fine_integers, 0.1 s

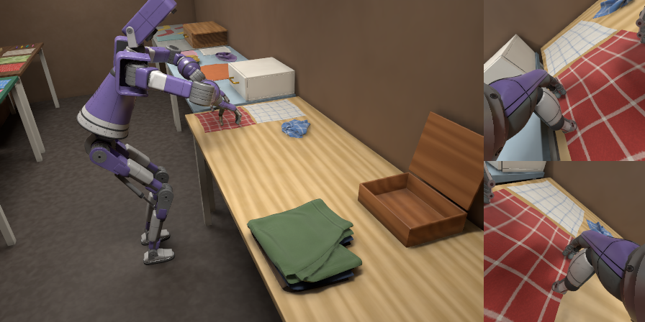R 495 -102 26, 0 0 -100, 100 -1 0, 64, tips 15 7 124, 21 87 126, 4 86 125, -13 87 122. L 499 119 25, 0 0 -100, -100 0 0, 64, tips 15 -7 124, 21 -86 125, 4 -86 125, -13 -87 121. Base. Camera 44 -1892 820, 24 84 -49, 95 -30 -5
49514,-10189,2578,22269,22157,-50,6431,1504,714,12427,2074,8651,12558,398,8638,12493,-1269,8668,12156,49850,11935,2517,-22168,22233,10,6401,1529,-730,12408,2075,-8616,12523,389,-8646,12535,-1281,-8684,12146,0,0,0

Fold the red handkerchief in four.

49515,-10190,2278,22267,22157,-49,6395,1495,690,12441,2070,8658,12555,398,8645,12489,-1262,8650,12140,49830,11889,2217,-22167,22234,9,6370,1537,-740,12410,2071,-8623,12519,378,-8586,12545,-1287,-8690,12142,-1,-2,0
